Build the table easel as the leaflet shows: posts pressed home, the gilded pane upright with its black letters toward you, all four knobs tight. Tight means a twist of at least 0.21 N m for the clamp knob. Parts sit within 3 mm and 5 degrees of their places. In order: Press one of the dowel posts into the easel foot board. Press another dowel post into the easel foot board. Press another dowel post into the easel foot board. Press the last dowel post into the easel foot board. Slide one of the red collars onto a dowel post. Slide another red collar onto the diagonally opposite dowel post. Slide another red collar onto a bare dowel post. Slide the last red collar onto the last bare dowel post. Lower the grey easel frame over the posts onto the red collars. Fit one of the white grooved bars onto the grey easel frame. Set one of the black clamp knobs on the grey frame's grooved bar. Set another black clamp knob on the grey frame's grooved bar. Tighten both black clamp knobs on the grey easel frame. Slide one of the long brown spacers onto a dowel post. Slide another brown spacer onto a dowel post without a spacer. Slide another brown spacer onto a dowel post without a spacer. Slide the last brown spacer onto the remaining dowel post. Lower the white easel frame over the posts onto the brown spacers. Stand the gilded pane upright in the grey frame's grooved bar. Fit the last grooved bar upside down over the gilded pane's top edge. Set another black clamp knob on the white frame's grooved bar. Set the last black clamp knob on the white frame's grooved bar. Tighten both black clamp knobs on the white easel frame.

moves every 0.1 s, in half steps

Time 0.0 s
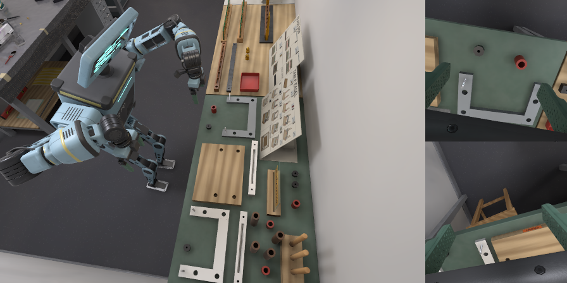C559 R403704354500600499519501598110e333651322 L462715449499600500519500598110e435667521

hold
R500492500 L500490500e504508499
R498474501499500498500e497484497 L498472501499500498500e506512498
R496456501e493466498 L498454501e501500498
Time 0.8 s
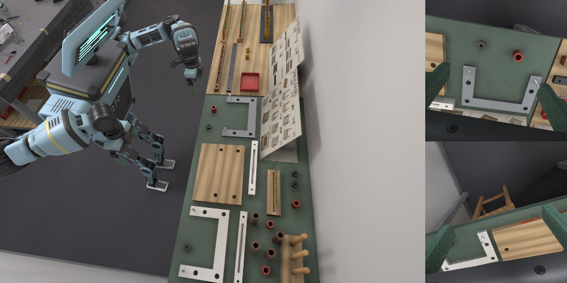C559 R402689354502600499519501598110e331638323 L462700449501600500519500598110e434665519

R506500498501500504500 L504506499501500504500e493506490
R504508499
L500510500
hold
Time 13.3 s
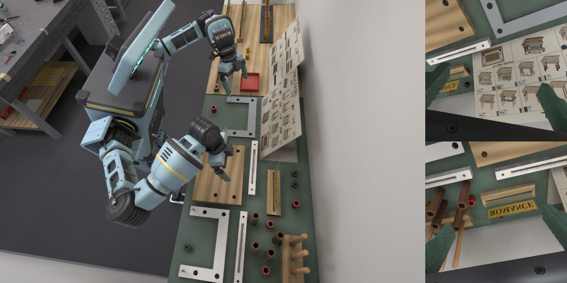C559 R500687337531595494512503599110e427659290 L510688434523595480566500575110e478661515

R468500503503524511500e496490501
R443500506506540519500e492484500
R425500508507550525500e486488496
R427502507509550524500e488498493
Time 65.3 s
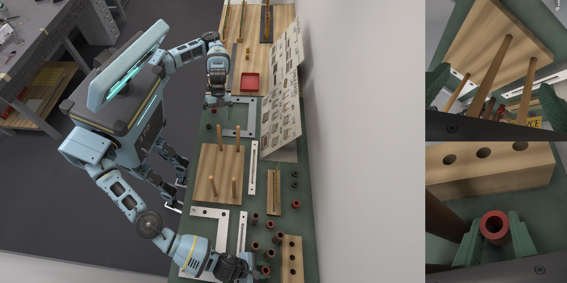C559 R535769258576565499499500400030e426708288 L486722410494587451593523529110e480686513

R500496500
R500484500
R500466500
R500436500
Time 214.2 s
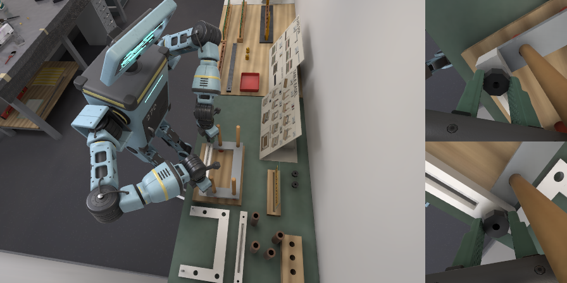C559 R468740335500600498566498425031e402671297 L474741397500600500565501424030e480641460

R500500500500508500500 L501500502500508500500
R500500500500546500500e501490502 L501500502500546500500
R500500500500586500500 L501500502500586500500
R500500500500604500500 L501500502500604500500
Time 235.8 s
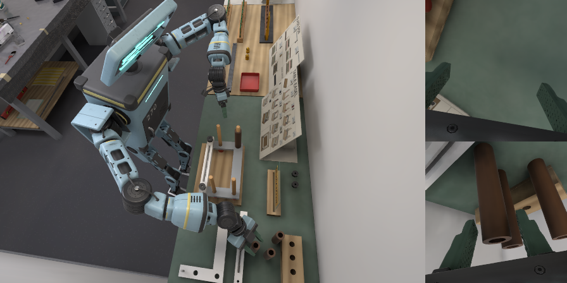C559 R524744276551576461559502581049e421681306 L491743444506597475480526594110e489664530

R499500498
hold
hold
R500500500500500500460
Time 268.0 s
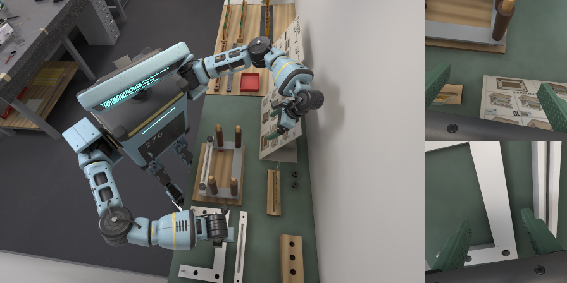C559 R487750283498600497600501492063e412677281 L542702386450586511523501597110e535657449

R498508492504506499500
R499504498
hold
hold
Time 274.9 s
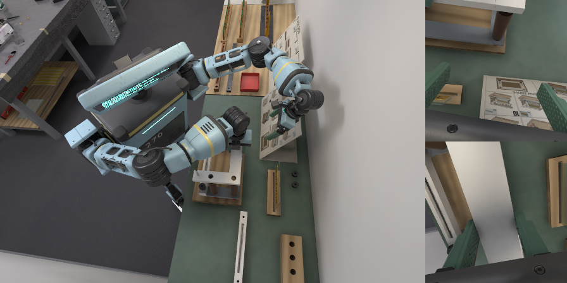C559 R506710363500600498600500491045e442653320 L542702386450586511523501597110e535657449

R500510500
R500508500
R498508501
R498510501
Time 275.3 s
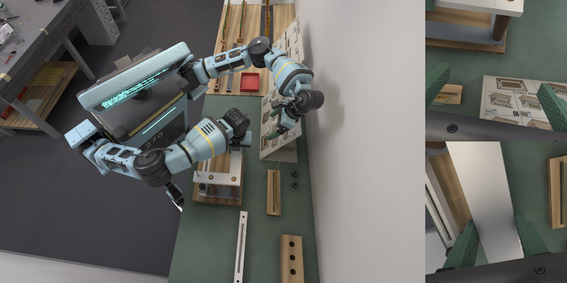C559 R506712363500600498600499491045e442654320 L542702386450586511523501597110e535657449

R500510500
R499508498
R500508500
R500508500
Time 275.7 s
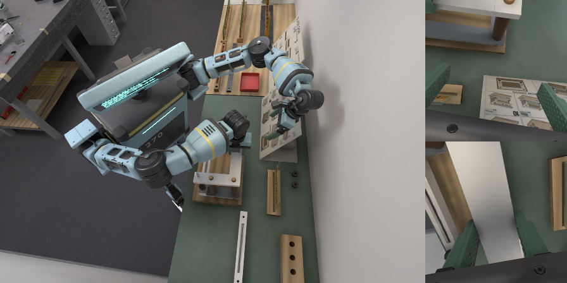C559 R506714363500600498600500491045e442656319 L542702386450586511523501597110e535657449

R500508500
R500508500
R500506500
hold
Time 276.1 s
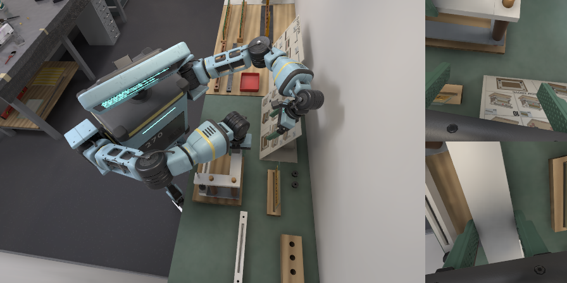C559 R507716363500600498600499491045e442657319 L542702386450586511523501597110e535657449

hold
R500500500500500500515
R500500500500500500514
hold
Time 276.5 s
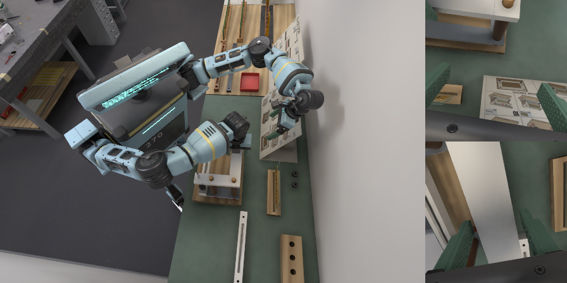C559 R507716363500600498600500491059e442657319 L542702386450586511523501597110e535657449

hold
R500498500 L499500498499498498460
R500486500 L502504491499492498460
R498468499 L503506480501482496460
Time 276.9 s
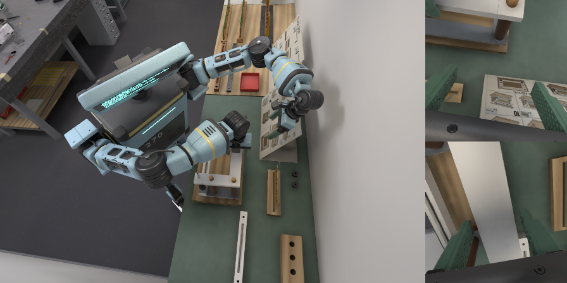C559 R506714363500600498600500491059e442656319 L542702385451587509519500598086e535657449

R498442494 L506512463501466489460
R495424483500498500540e484458501 L509516445499450484460
R481436449498488501540 L512520436501442481468
R468456415498474499540 L513522433504438480500
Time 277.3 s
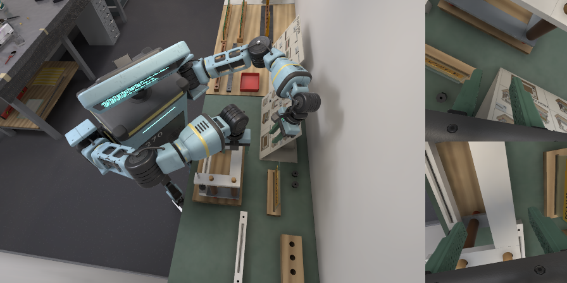C559 R505702358500600497600500495078e438649317 L544705375460591495487499599036e535656448

R459472404496456495532 L513524431507438481500e494482475
R451478412494442493500 L513520431509438483500
R440480430494438493500 L512518436511436482500
R430478448494436493500 L513518440512436484500
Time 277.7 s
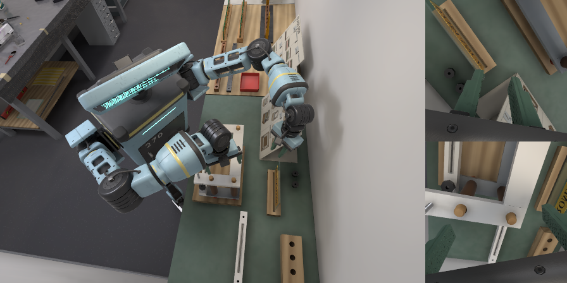C559 R492695337507600495592496539110e425647300 L547711358479597488438497578032e534652439

R418480464496434493500e422496434 L513520440512438486500
R410480473498434492500e414500436 L513522438515438487500
R405478476498436492500e409502441 L511520440518438490500
R404478479500436492500 L511518445517440493500
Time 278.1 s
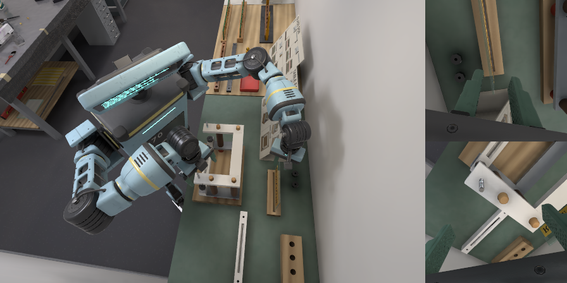C559 R473691331515599498561492579110e406647285 L550716345492599494409495541032e530649423

R403478481502436491500 L507518454515448494500e481516429
R403476483502436493500 L506512463513458496500e482522441
R405478482502436493500 L503510474508472498500
R407480484505438494500 L502506485504484499500
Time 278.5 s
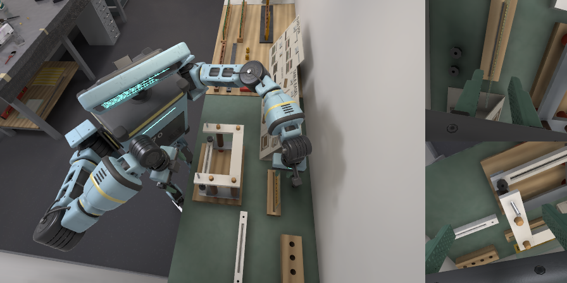C559 R452686326520598508516489598110e385653275 L551718338495600500401495514032e526653410

R419482487505446494500 L502502493502492499500
R434484490503456497500
R457490494504470499500
R475494495502482501500
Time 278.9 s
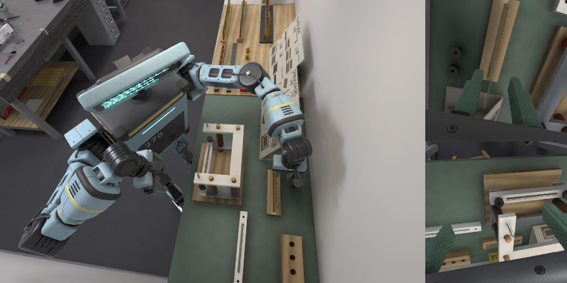C559 R439683324519597516487486598110e371659272 L551718337496600501401495511032e525654408

R489496497e487498500
hold
R501500502500500500500
hold
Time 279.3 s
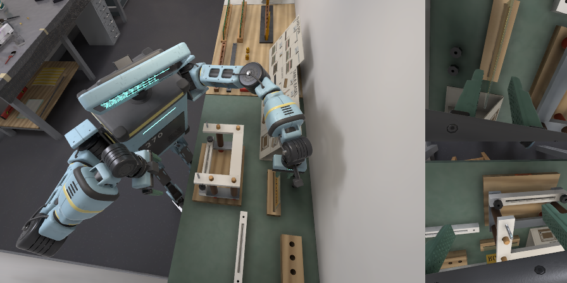C559 R438683324518597516485486598110e370659272 L551718337496600501401495511032e525654408

L500502500
L500514500
L498526501
L498542501
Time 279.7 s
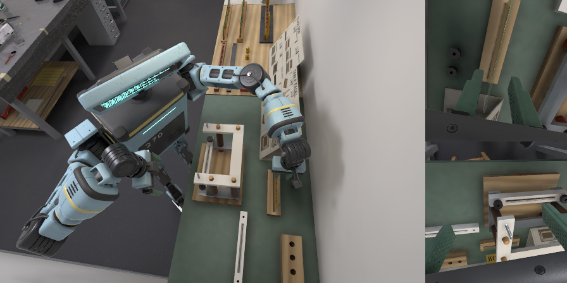C559 R438683324518597516485486598110e370659272 L551722337496600501401495511032e526655408

L500552500
L500552500
L498546501
L498542501
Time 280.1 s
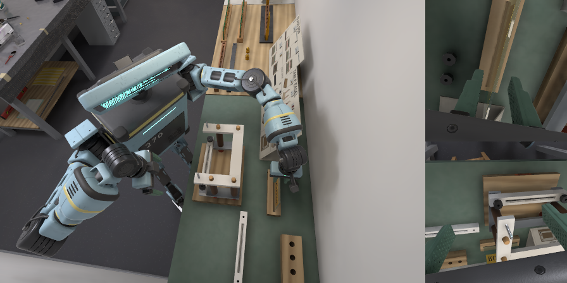C559 R438683324518597516485486598110e370659272 L550733338495600501401495512032e527660408

L498540501
L498532501
L498522501e506520498
L500510500
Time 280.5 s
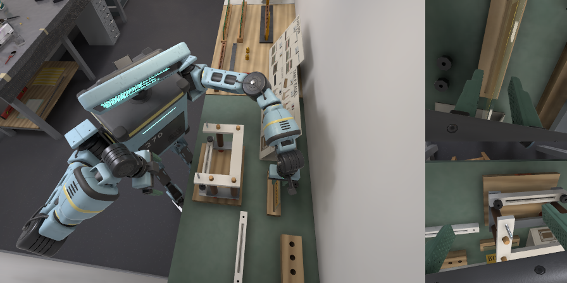C559 R438683324518597516485486598110e370658272 L550739338495600501401495511032e528664407

hold
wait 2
L500500500500500500468
hold
hold
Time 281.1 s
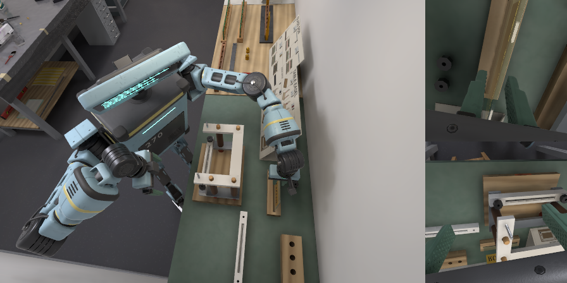C559 R438683324518597516485486598110e370658272 L550739338496600501401495511017e528665408

hold
hold
hold
L500498500
L500484500
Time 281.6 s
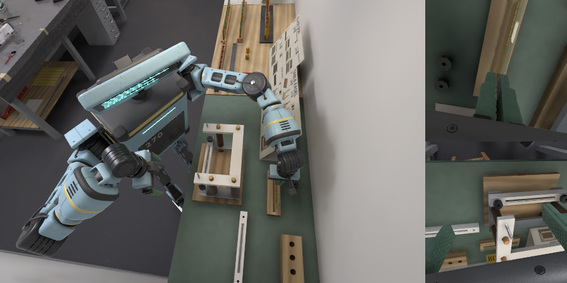C559 R438683324518597516485486598110e370658272 L550740338496600501401495512004e528665408

L500464500
L497436503
L493414511
L485398525
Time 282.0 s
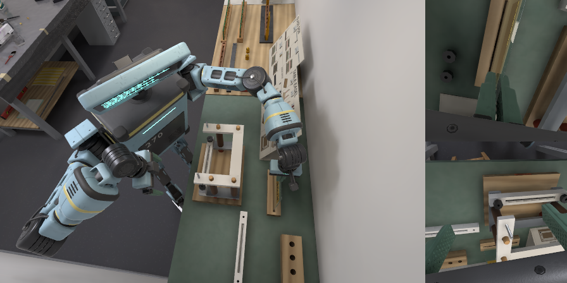C559 R438683324518597516485486598110e370658272 L550727339496600501401496512004e528658410

L477394542
L471392550
L466392554500500500500e492434563
L458392554499500498500e487434562
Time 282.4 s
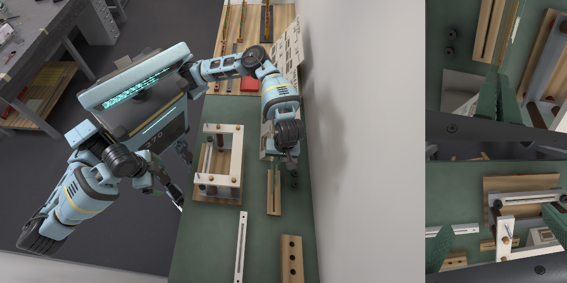C559 R439683324518597516485486598110e370658272 L544704349496600501401496511004e527644423

L449396553e483442561
L433408549e481450556
L419416543e477452549
L401432534501500498500
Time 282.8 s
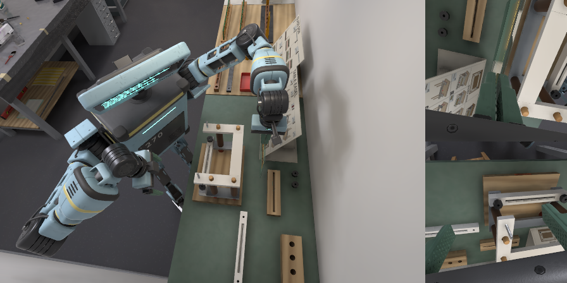C559 R439683324518597516485486598110e370658272 L530683359497600500401497512004e523632436

L389450527
L382464517e482476516
L378474511500500500500e484480501
L376482510500500500500e489488491
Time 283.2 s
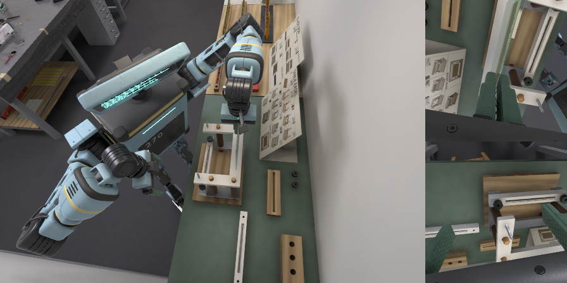C559 R438683324518597516485486598110e370659272 L505675364499600501401499511004e519626439

L374482511e484484480
L378486509500500500500e486490469
L387486507
L414506505e485490469
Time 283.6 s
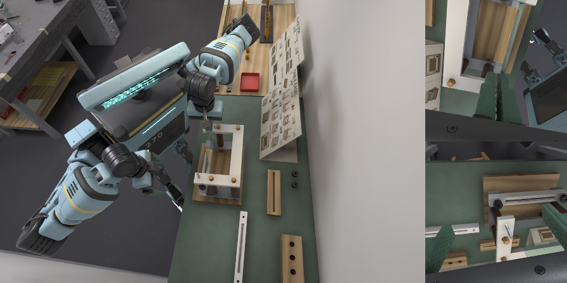C559 R438683324518597516485486598110e370658272 L479672366500600500401500512004e515623434

L441524505e502508470
L471532502e510516476
L492526500
L500514500
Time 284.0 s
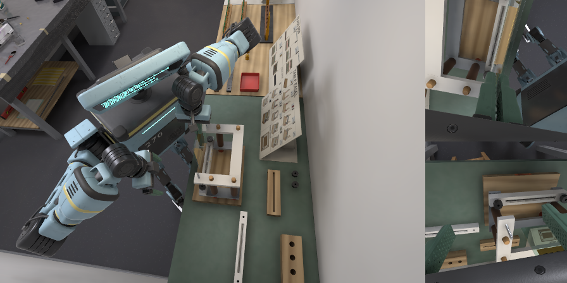C559 R438683324518597516485486598110e370658272 L471677367500600500401500511004e516625429

hold
hold
hold
L499516498
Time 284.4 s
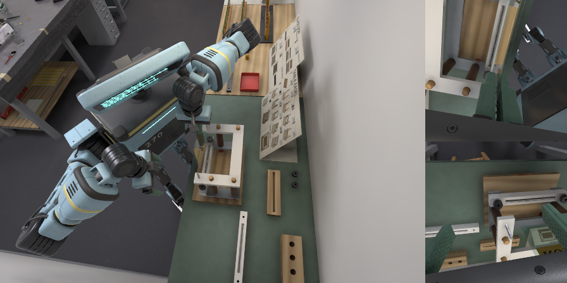C559 R438683324518597516485486598110e370658272 L471678367500600500401500511004e516625429

L499538498
L500556500
L500566500
L500572500
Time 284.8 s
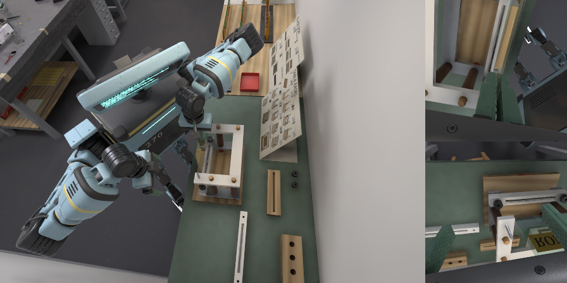C559 R438683324518597516485486598110e370658272 L471690366500600500401500511004e518629427

L500572500e509520483
L500570500e507518481
L500564500e507518481
L500544500
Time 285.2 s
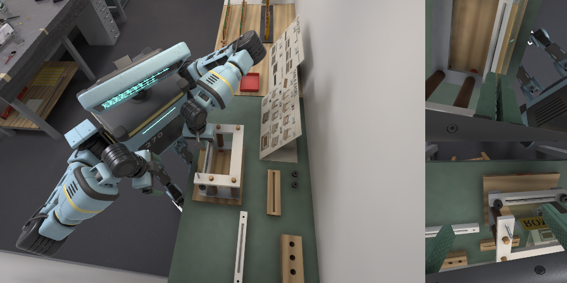C559 R438683324518597516485487598110e370658272 L471705366500600500401500511004e520633423

L501528502
L501512502
hold
hold
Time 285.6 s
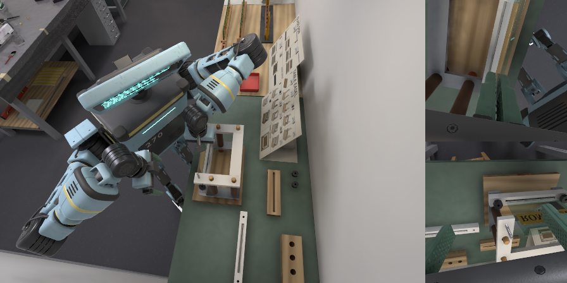C559 R438683324518597516485486598110e370658272 L471709367500600500401500511004e521635422

hold
L500500500498500501500
L501504502494500502500
L501506504
R500500500 L499504502
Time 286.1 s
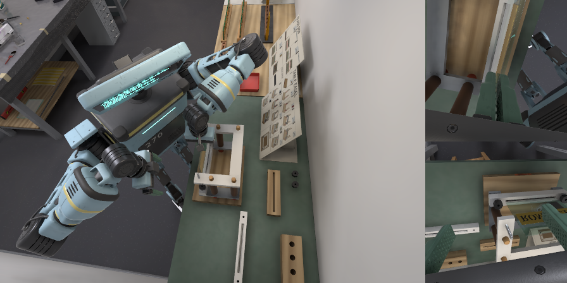C559 R438683324518597516485486598110e370658272 L471710367499600498401499511004e522635423

L498504501
L499506498
L501504502
L502500506
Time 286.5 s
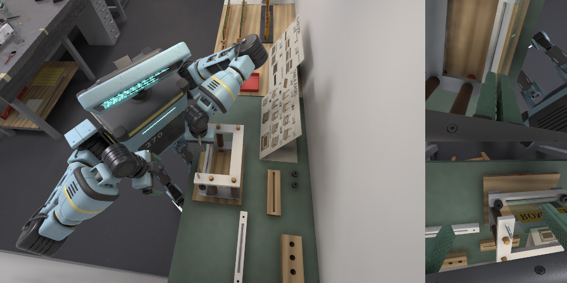C559 R438683324518597516485486598110e370658272 L471712367499600498401499511004e522636423

L501500504
L500504500502500499500
L499506496504500499500
L498506494504500499500
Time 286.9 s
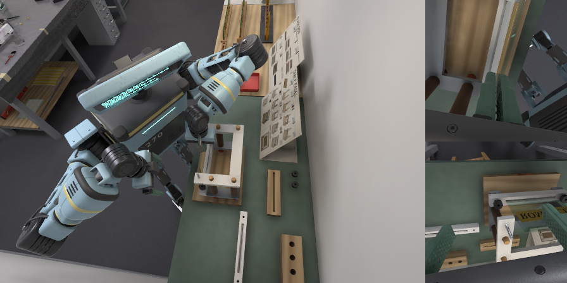C559 R438683324518597516485486598110e370658272 L471713367499600499401499511004e522636422

L499506496504500499500
L499506498
L500508500
L502508499499500502500
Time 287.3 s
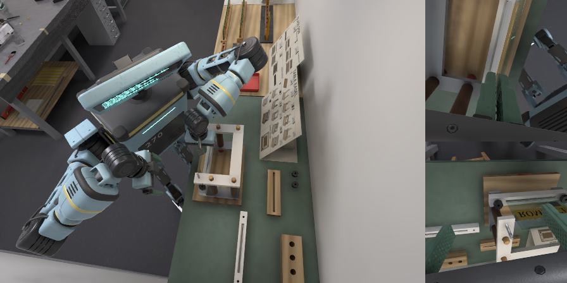C559 R438683324518597516485486598110e370658272 L471714367500600501401500511004e522637420

L502508499
L502508499
L500506500
L500502500
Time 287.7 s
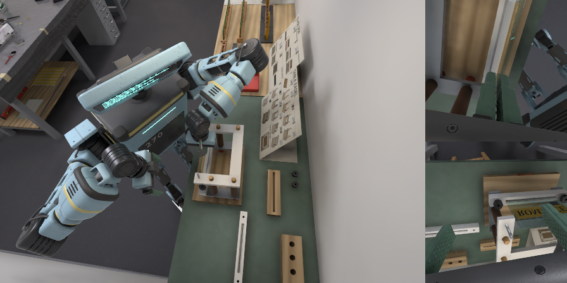C559 R438683324518597516485486598110e370658272 L472717367499600501401499511004e523638420

hold
hold
L500502500500500500514
hold
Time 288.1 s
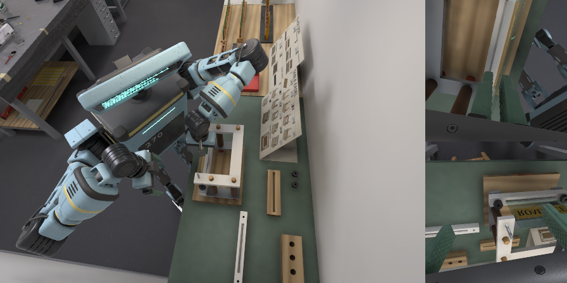C559 R438683324518597516485486598110e370658272 L471717367499600501401499511010e523638419

hold
hold
R507506496500506500460 L500490500
R518518490498514501460 L500474500
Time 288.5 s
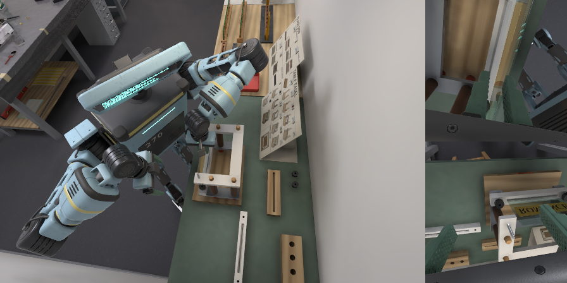C559 R440684323519597515489487598098e370659272 L471715367499600501401499511018e523638420

R540536482497528503460 L500456500
R566556470495546506460 L500440500
R583574463496558507472 L502440499500500500540e487472520
R592582458496566507500 L502458499500500500540e493480517
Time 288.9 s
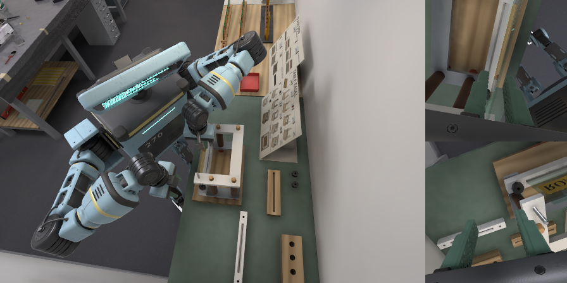C559 R452695318519598507518489598048e378661272 L472705367499600500401499512020e521633424

R594584457497568509500 L500478500500500500540
R594586457498570509500e579518514 L500492500500500500540
R594586457498570509500e579518518 L500498500500500500540
R594584457500570508500 L500500500500500500540
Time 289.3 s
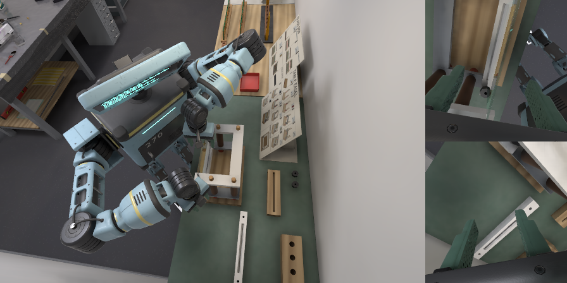C559 R475716308512599497570494571048e395665275 L472702366499600500401499511085e520632425

R594586459500568508500 L500500500500500500532
R594586459502568508500
R591582462502568508500
R587578464504564505500
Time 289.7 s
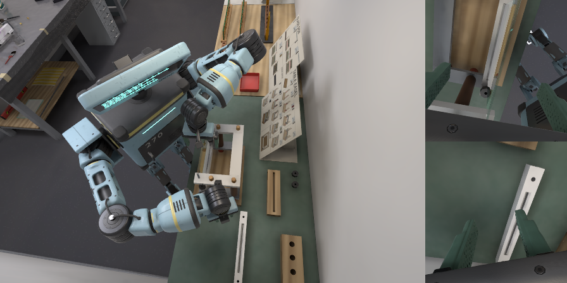C559 R492732301504600495594498533048e415674283 L472702366499600500401499511110e520632424

R580572468503560503500
R571564471505552503500
R558550477505540503500
R539534484502528501500
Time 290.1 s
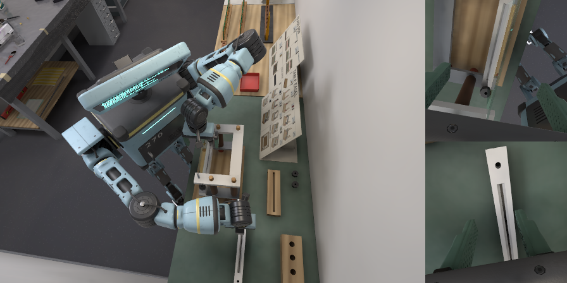C559 R508747295498600499600501493048e430683295 L472702366499600500401499511110e520632424

R523518493500516500500
hold
R502502499499502498500
hold
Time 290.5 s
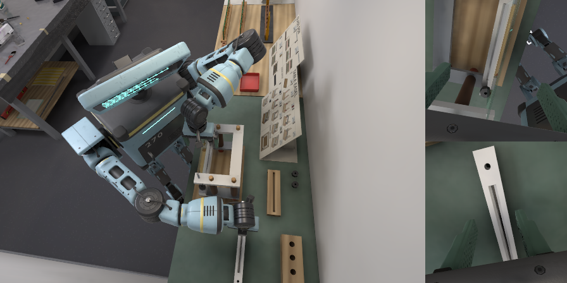C559 R510748294499600499599501488048e434685299 L472702367499600500401499511110e520632425

hold
R500512500
R500526500
R500542500
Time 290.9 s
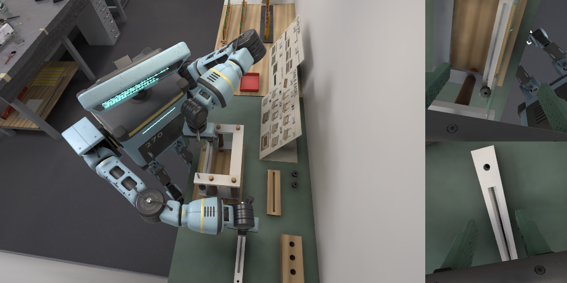C559 R510751294499600499599501488048e434686299 L472702367499600500401499511110e520632425

R502552499
R500552500
R500546500
R500542500
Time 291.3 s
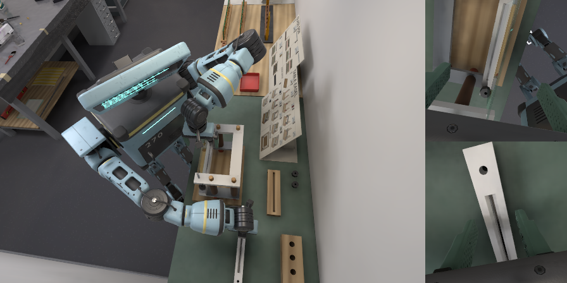C559 R510763294499600499599501488048e435692301 L472702366499600500401499511110e520632425

R500540500
R500532500
R501524502
hold
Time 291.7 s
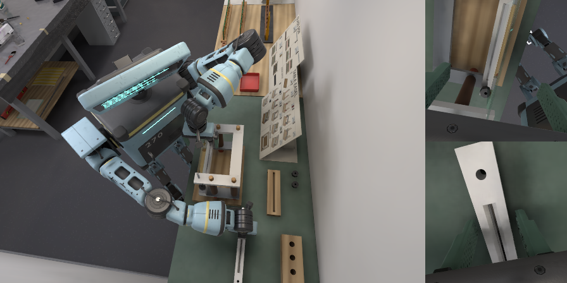C559 R510769295499600499599501488048e436696304 L472702366499600500401499511110e520632425

R500502500
hold
hold
R500500500500500500460
R500500500500500500460
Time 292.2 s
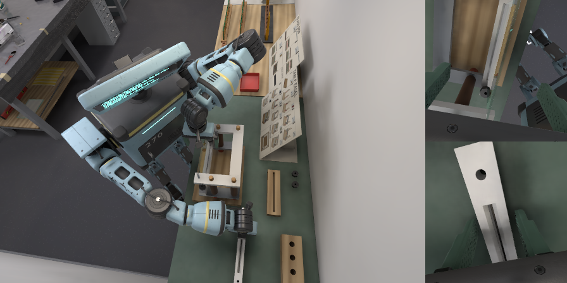C559 R510769294499600499599501488040e436696304 L472702366499600500401499511110e520632425

R500500500500500500460
hold
R500492500 L506494498496502501460
R500476500 L513482494488506502460
